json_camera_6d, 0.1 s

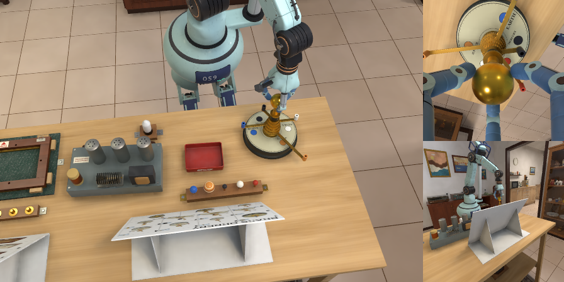R 210 -128 1155, 0 52 85, -1 -85 52, 47, tips 0 -32 146, 27 16 146, -28 15 146. Base. Camera 1128, 0 -52 -85
{"arm": {"position": [0.210, -0.128, 1.155], "rotation": [-1.000, 0.013, -0.006, -0.014, -0.853, 0.522], "gripper": 0.047, "thumb": [0.000, -0.032, 0.146], "index": [0.027, 0.016, 0.146], "middle": [-0.028, 0.015, 0.146]}, "base": [0.000, 0.000, 0.000]}

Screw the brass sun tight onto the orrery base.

{"arm": {"position": [0.210, -0.127, 1.156], "rotation": [-1.000, 0.027, -0.015, -0.031, -0.853, 0.522], "gripper": 0.033, "thumb": [0.000, -0.030, 0.147], "index": [0.023, 0.013, 0.146], "middle": [-0.025, 0.014, 0.146]}, "base": [0.000, 0.000, 0.000]}
